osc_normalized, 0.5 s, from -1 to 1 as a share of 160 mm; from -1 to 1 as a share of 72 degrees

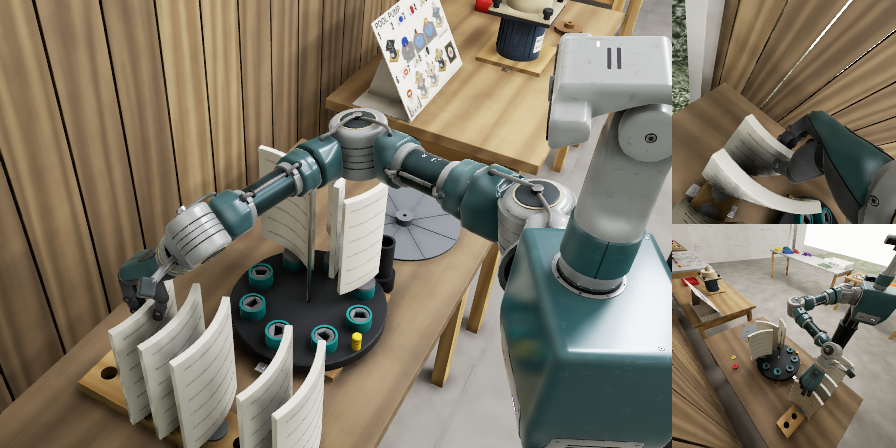R 627 -211 954, 0 0 -100, 92 -40 0, 11, tips 15 32 125, 25 57 127, 6 58 126, -10 40 66, -21 39 60. Base. Camera 337 551 1801, -1 -76 -64, -100 -3 4

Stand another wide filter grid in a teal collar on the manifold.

[-0.001, 0.000, -0.003, 0.000, 0.000, 0.000, 1.00, 0.055, 0.318, -0.226, -0.047, -0.177, -0.102, -0.011, -0.150, -0.105, 0.000, 0.001, -0.014, -0.002, 0.000, -0.020, 0.000, 0.000, 0.000]
